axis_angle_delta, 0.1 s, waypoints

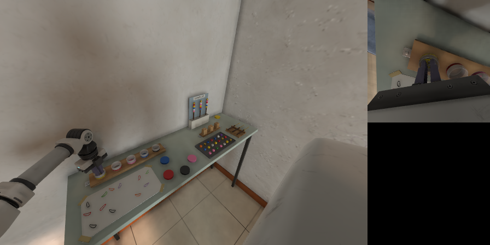R 809 23 29, 0 0 -100, 54 -84 0, 9. Base. Camera 241 -56 552, 67 -54 -51, -62 -78 0

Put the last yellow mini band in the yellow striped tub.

position: 0.0 0.0 -0.1; rotation: 0.35 -0.39 0.85 0.5; gripper: 0.7
base: 0.0 0.1 0.0
